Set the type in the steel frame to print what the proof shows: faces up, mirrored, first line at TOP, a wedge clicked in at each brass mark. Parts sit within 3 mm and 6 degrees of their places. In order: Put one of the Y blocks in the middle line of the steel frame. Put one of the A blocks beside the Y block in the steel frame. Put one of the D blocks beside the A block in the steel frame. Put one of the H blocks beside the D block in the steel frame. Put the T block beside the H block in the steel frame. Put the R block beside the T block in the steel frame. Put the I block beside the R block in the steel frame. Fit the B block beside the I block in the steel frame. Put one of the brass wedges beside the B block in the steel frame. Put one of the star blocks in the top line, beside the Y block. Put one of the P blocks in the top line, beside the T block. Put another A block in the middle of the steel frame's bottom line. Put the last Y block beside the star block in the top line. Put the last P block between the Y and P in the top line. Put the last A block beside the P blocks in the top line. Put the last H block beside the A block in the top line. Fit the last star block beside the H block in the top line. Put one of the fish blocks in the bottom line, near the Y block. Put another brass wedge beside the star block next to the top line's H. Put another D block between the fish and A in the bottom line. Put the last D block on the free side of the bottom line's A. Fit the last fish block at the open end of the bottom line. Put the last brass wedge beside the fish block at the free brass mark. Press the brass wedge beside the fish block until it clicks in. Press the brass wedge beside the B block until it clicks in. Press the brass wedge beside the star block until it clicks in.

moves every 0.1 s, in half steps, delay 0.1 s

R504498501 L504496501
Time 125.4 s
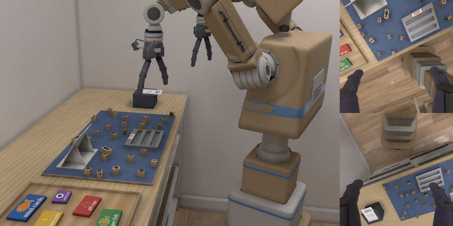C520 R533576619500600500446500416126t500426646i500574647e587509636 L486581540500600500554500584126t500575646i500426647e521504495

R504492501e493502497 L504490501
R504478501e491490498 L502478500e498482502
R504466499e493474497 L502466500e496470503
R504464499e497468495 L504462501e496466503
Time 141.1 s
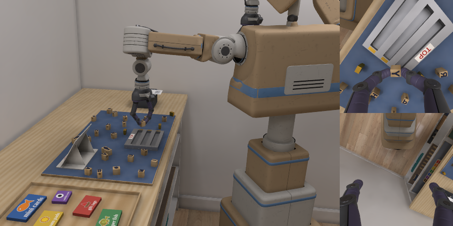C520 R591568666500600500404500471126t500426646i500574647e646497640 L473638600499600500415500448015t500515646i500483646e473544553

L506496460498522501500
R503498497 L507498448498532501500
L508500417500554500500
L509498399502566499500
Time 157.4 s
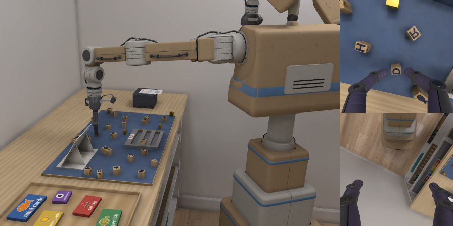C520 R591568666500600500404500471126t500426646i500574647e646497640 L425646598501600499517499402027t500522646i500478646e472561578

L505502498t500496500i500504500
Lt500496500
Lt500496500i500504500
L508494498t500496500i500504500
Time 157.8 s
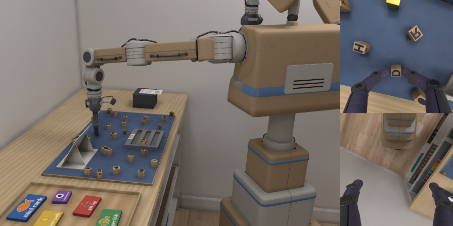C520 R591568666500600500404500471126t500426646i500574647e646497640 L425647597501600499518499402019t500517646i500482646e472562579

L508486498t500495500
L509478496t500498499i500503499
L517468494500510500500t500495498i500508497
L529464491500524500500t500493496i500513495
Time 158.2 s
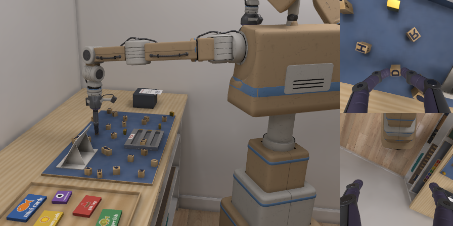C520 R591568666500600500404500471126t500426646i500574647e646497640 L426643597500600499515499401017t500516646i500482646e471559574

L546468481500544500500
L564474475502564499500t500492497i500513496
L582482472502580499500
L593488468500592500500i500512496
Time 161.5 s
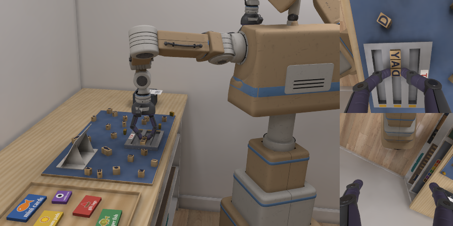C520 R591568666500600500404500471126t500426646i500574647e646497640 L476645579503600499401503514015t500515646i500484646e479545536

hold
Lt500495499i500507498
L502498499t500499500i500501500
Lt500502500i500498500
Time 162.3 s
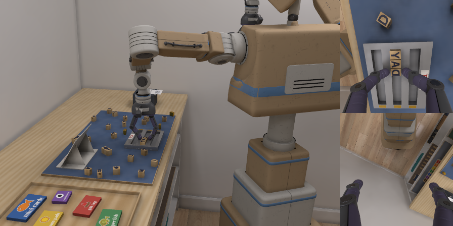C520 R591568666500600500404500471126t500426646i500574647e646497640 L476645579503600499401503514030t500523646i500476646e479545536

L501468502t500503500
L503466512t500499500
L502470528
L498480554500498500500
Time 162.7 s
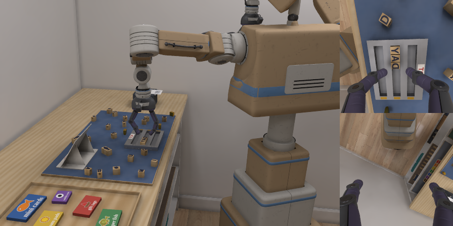C520 R591568666500600500404500471126t500426646i500574647e646497640 L476639584503600500401503513034t500526646i500475646e479544536

L496488574
L498494573
L500498562499498503500
L501500555
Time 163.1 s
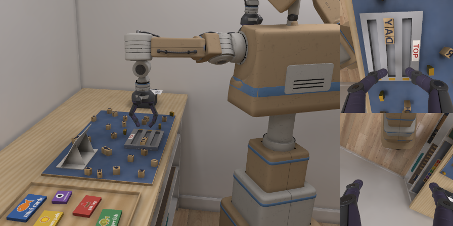C520 R591568666500600500404500471126t500426646i500574647e646497640 L475638599503600499401503512034t500525646i500475646e474552548

L501502555
L500502553e489524553
Re495502502 L498504554501500502500e493508556
L498506554502498504500
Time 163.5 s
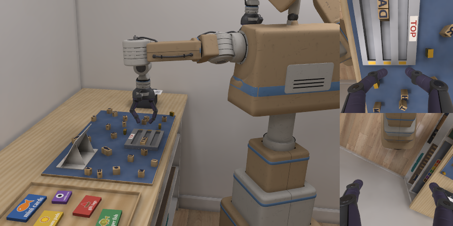C520 R591568666500600500404500471126t500426646i500574647e646497640 L474640610503600499401503512034t500525646i500475646e471557560

L498504554
L500506562e499502564
L498506573501498502500e503492578
L497502570e506488572
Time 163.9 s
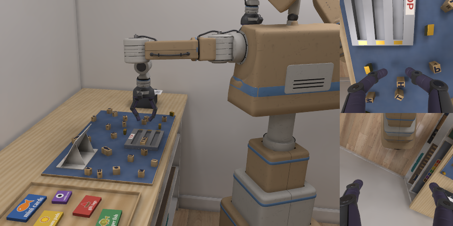C520 R591568666500600500404500471126t500426646i500574647e646497640 L473642626501600500401501510034t500525646i500475646e471557575

L499500547e507488549
L500498524
L502496505501500502500
hold
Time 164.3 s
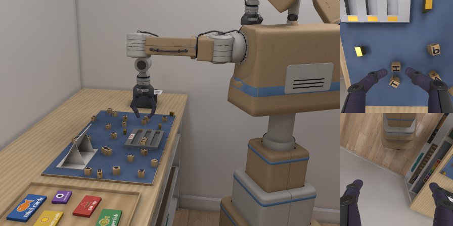C520 R591568666500600500404500471126t500426646i500574647e646497640 L473642631501600500401501510034t500525646i500475646e472555582

hold
L502500499t500499500i500501500
L504512500501502502500t500495500i500505500
L504522500501506502500e501500513
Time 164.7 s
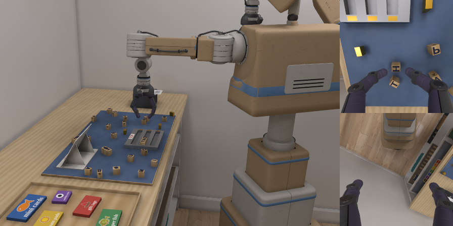C520 R591568666500600500404500471126t500426646i500574647e646497640 L473644631500600500401500511029t500523646i500477646e472556582

L504518498t500495500i500505500e502498508
L502510499t500495500i500505500e501502506
Lt500495500i500505500
L502498499t500495500i500505500
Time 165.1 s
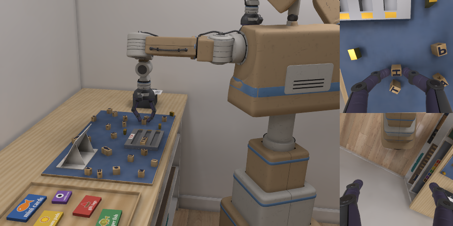C520 R591568666500600500404500471126t500426646i500574647e646497640 L473647632500600500401500513018t500517646i500482647e472556583

Lt500495500i500505500
L504496498t500497499i500504499
L504488498t500495497i500509496
L502478495t500492496i500513494
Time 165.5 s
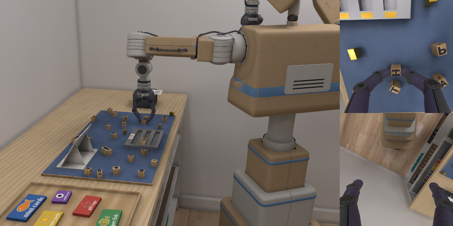C520 R591568666500600500404500471126t500426646i500574647e646497640 L473646632500600500401500513016t500516646i500483647e472555583

L503468483
L506464464t500491497
L509468432i500512496
L512474400
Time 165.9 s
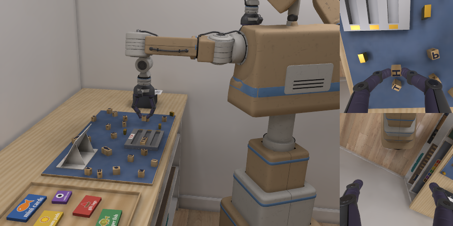C520 R591568666500600500404500471126t500426646i500574647e646497640 L474640623500600500401499513015t500516646i500484646e471554573

L513484375498502501500
L514494366
L516500372499502498500e525506376
Re495500502 L513502389e533490395
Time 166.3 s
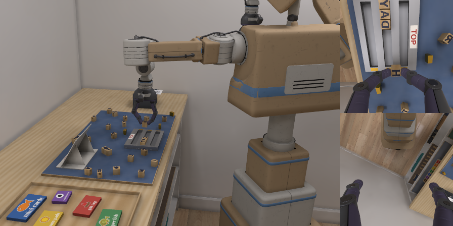C520 R591568666500600500404500471126t500426646i500574647e646497640 L477638593499600501401499514015t500516646i500484646e474556545

L510502421e528482430
L505498454e518482463
L502496479
hold
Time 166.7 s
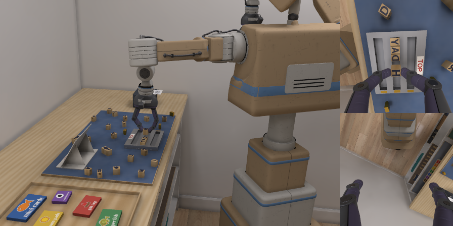C520 R591568666500600500404500471126t500426646i500574647e645497641 L477639584500600500401500514015t500516646i500484646e479552535

hold
hold
hold
L504500498
L504502498
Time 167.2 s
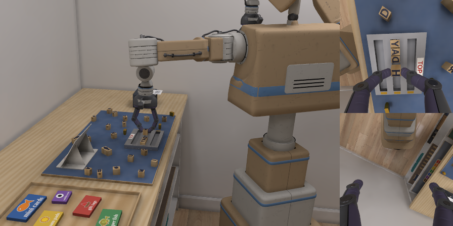C520 R591568666500600500404500471126t500426646i500574647e646497641 L477639584500600500401500514015t500516646i500484646e479552535

L504506498e499490507
L504508498
L504506498
L502506499
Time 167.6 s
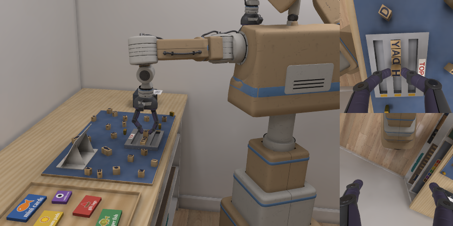C520 R591568666500600500404500471126t500426646i500574647e645497640 L477642584500600500401500514015t500516646i500484646e479551535

L502508499
L502508499e497492508
L504506498
L504506498
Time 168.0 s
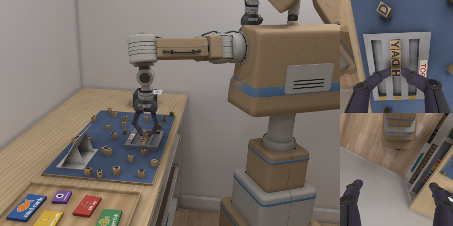C520 R591568666500600500404500471126t500426646i500574647e645497640 L477644584500600500401500514015t500516646i500484646e478550536

L502508499501500502500
L502508499
hold
hold
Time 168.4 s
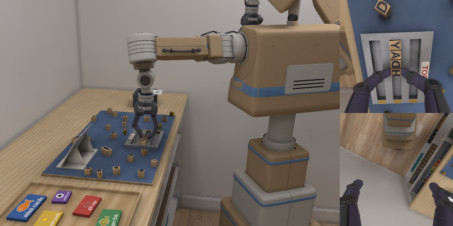C520 R591568666500600500404500471126t500426646i500574647e645497640 L477646584499600500401499514015t500516646i500484646e478550537

Lt500493498i500509497
L504496498t500498499i500503499
Lt500501500i500499500
Lt500503500i500497500
L502494499t500505500i500495500
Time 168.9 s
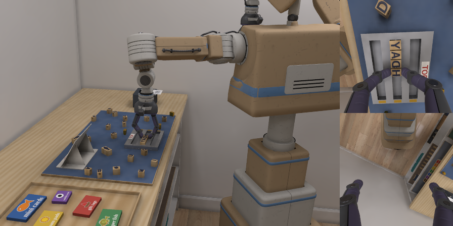C520 R591568666500600500404500471126t500426646i500574647e645497640 L477645584499600500401499514019t500518646i500482646e478550537

L502492499t500509500i500491500
L502482499t500507500i500494500
L503470501500498500500
L503466507500490500500
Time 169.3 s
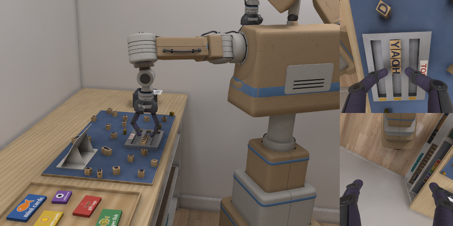C520 R591568666500600500404500471126t500426646i500574647e645497640 L477642584499600500401499514033t500526646i500475646e478550536

L503470516500476500500
L502480532500456500500
L501488550499436498500
L499492564499418498500
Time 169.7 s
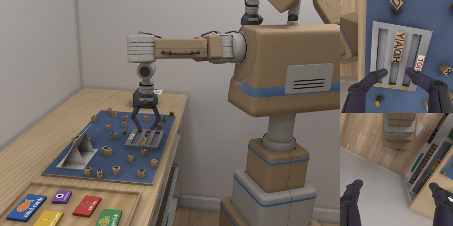C520 R591568666500600500404500471126t500426646i500574647e645497640 L477638593500600500403500474034t500526646i500475646e476551542

L499496566500414500500
L502498548501436502500
L504498523501466502500
L502496510500482500500
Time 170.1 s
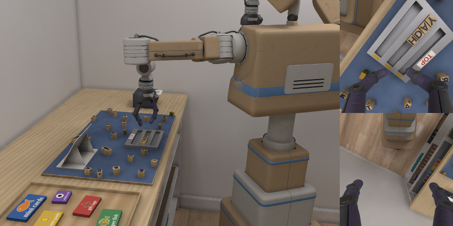C520 R591568666500600500404500471126t500426646i500574647e646497640 L477638602500600500422500438034t500526646i500475646e473555552

L502498510500484500500
L503498512500484500500
L503498512500486500500
L502496510500484500500
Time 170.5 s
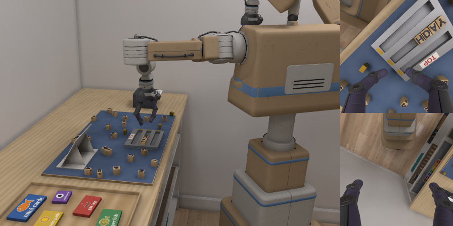C520 R591568666500600500404500471126t500426646i500574647e645497640 L477638604500600499429500430034t500526646i500475646e472556555

L501496511501484502500e497500512
L501496511501484502500e497500512
L502496510500484500500e497500512
Re494504501 L503496512500484500500e498494514
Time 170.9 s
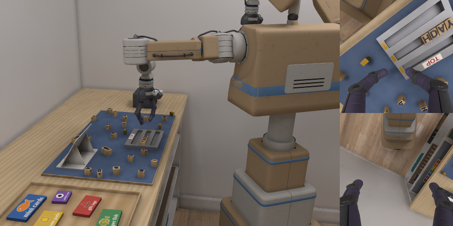C520 R591568666501600500404500471126t500426646i500574647e646497641 L477638607500600499439499421034t500526646i500475646e472556557

L503498512500484500500e498494514
L501498530500460500500e496498530
L501502555500426500500e495498557
L499506571501408502500e497494572
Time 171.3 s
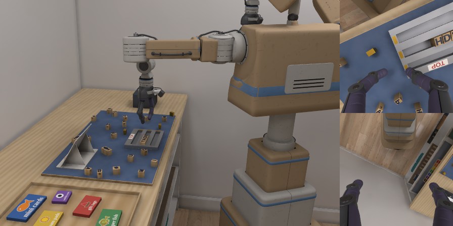C520 R591568666500600500404500471126t500426646i500574647e645497640 L476639614500600499467500406034t500526646i500475646e471555565

L502508576501402502500e501486579
L501508574500402500500e508480580
L499506571501404502500e511486576
L499504566501410502500e514496569
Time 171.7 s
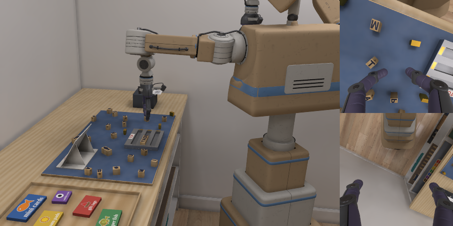C520 R591568666500600500404500471126t500426646i500574647e645497640 L476641633500600499547499412034t500526646i500475646e472551583

L502502558503420501500
L503498545503440501500
L502496528501462502500
L501498513501480502500
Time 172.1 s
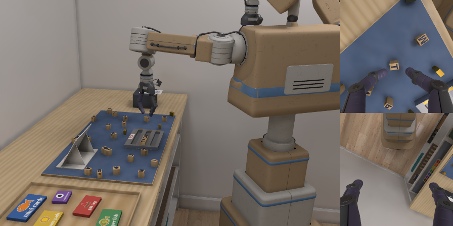C520 R591568666500600500404500471126t500426646i500574647e645498640 L475642642500600499578499437034t500526646i500475646e475552593

hold
hold
L502510495t500498500i500502500
L502524495500502500500t500495500i500505500
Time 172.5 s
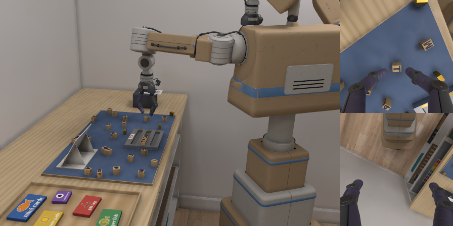C520 R591568666500600500404500471126t500426646i500574647e645498640 L475644641500600500578500438032t500525646i500476646e475553593

L503522497t500495500
L504510498t500495500i500505500
L503502497t500495500i500505500
Lt500495500i500505500
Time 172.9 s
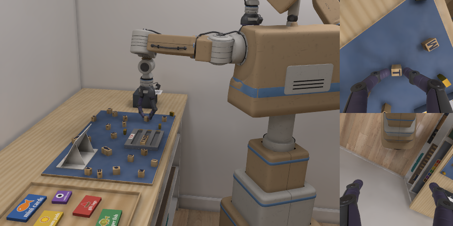C520 R591568666500600500404500471126t500426646i500574647e645498640 L475647641500600500578500438020t500518646i500482646e475554593

Lt500495500i500505500
Lt500497500i500500501
L504488498t500497498i500505498
L503476497500502500500t500494497i500510496
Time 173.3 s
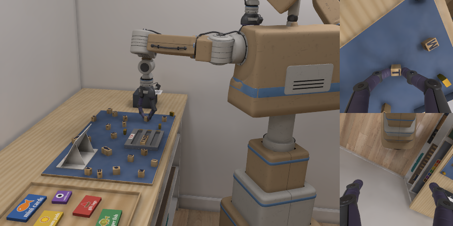C520 R591568666500600500404500471126t500426646i500574647e645498640 L475646641500600500578500437017t500516646i500482647e475554593

L503468492500510500500t500492497i500515494
L503464483500522500500t500492497i500513495
L505468467500544500500e495476474
L504474452500566500500t500492497e491474460
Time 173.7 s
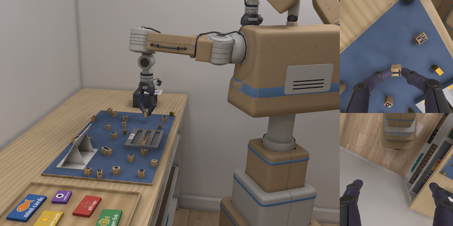C520 R591568666500600500404500471126t500426646i500574647e645497640 L476639636500600500559500419015t500516646i500484646e474550588

L506482440500582500500e487488447
L507490433500592500500e491500442
L506494431500594500500
L505496429497596499500
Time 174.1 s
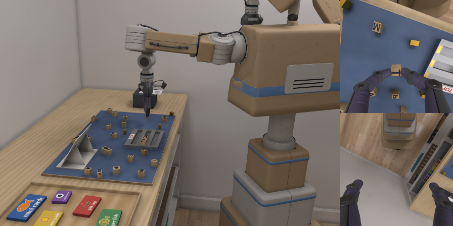C520 R591568666501600500404500471126t500426646i500574647e645498640 L476637623500600501502501400015t500516646i500484646e471549574

L504498432497598499500
L506500431498598501500
L506500431500596500500
L505500434500594500500
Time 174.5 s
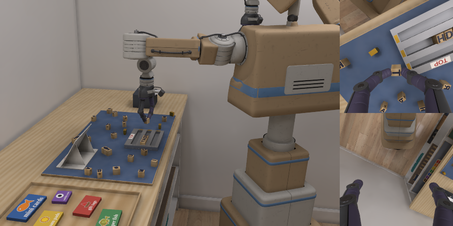C520 R591568666500600500404500471126t500426646i500574647e645498640 L477638608500600501434501425015t500516646i500484646e471554558

L505500449498570501500
L505500467498546501500
L504498474498536501500e503498479
L504498474498534501500e504496480
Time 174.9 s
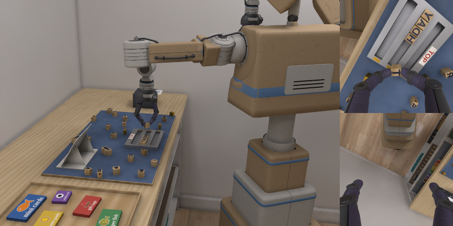C520 R591568666501600500404500471126t500426646i500574647e645497640 L477638600500600500409500459015t500516646i500484646e473556550

Re496502502 L504498476500532500500e506496480
L505498472500538500500e507500473
Re494506496 L505498458500556500500e512496464
L504498456500560500500e512490459
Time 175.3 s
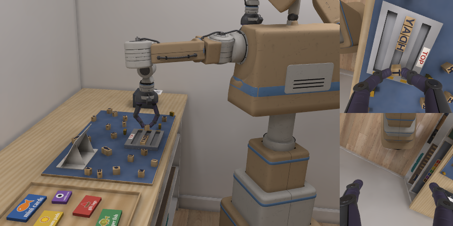C520 R591568666500600500404500471126t500426646i500574647e645497641 L478639593500600500400500492015t500516646i500484646e475556543

L503496468500544500500e511486471
L502496481500526500500e506488484
L503498492498512501500
hold
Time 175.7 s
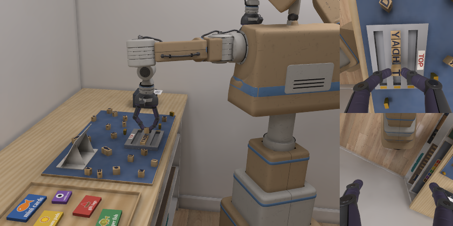C520 R591568666500600500404500471126t500426646i500574647e645497641 L478639588500600500401500515015t500516646i500484646e477553539

hold
hold
hold
L503500497
L503504497
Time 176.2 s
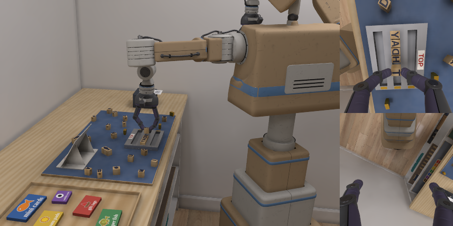C520 R591568666500600500404500471126t500426646i500574647e645497641 L478639588500600499401500515015t500516646i500484646e477553539

L502506499
L502506499e499494503
L502506499e498490501
L502506499e497494503
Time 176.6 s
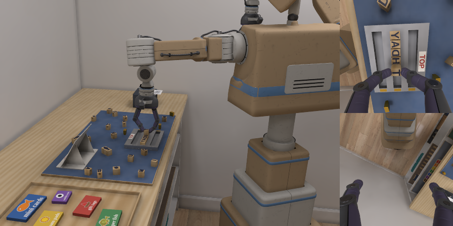C520 R591568666500600500404500471126t500426646i500574647e645498641 L478641588500600499401500515015t500516646i500484646e477552540

L502508499e497500503
L504508498e498504505
L504508498
L502506499
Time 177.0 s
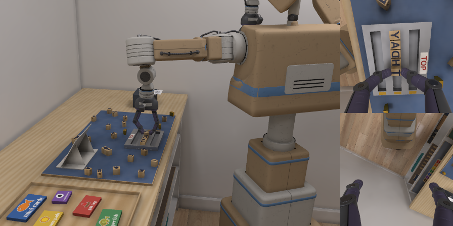C520 R591568666500600500404500471126t500426646i500574647e645497641 L478644588500600499401500515015t500516646i500484646e476553540

L502506499
L504506498
hold
hold
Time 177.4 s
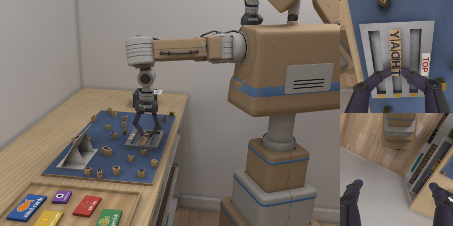C520 R591568666500600500404500471126t500426646i500574647e645497641 L478645588500600499401500515015t500516646i500484646e476553541

hold
L502494499t500495498i500508497
Lt500499500i500501500
Lt500502500i500498500
Lt500504500i500496500
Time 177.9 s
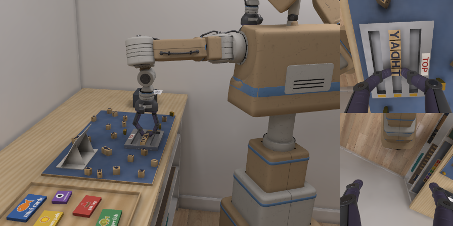C520 R591568666500600500404500471126t500426646i500574647e645497641 L478645588500600499401500515017t500517646i500483647e476553541

Lt500508500i500492500
L504492498t500508500
L504480498t500505500
L500470500
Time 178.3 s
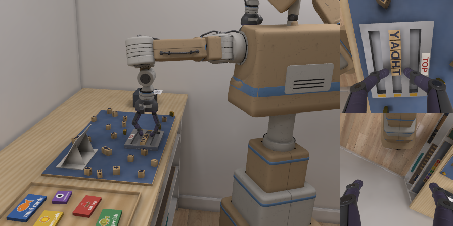C520 R591568666500600500404500471126t500426646i500574647e645497641 L478643588500600500401500515033t500525646i500476647e476553540

L492468502500492500500
L478470501500480500500e502486499
L455478503500464500500e498484505
L433488507500446500500e495488518
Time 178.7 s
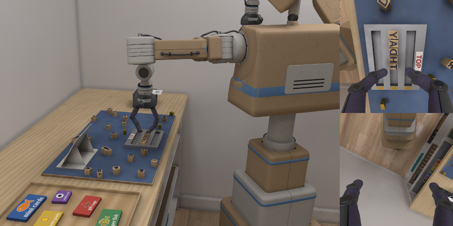C520 R591568666500600500404500471126t500426646i500574647e645498640 L474638588500600500400500504034t500525646i500475647e477550540

L413500511500432500500e489498529
L405510513501424502500
L413514511501430502500
L425514508501440502500
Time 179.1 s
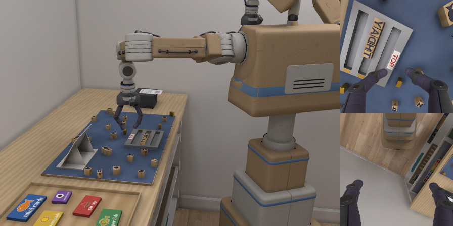C520 R591568666500600500404500471126t500426646i500574647e645497641 L452640591501600500414501449034t500525646i500475647e474552547

L447508504500456504500
L469502503500472504500
L487498501501488502500
hold
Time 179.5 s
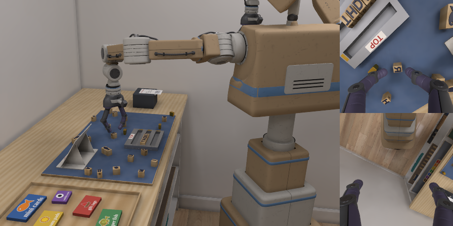C520 R591568666500600500404500471126t500426646i500574647e646497641 L444642592501600500428501430034t500525646i500475647e473554551

hold
hold
L504512498499496503500t500495500i500505500
L504526498497492503500
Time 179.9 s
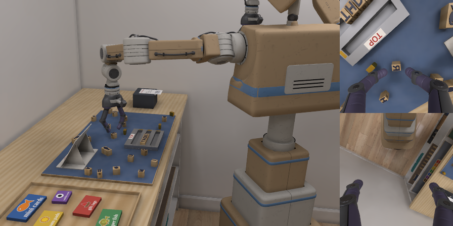C520 R591568666500600500404500471126t500426646i500574647e645497641 L444643592500600500429500430032t500524646i500475647e473554551

L504522498i500505500
L504512498t500495500i500505500
Li500505500
L504498498t500495500i500505500
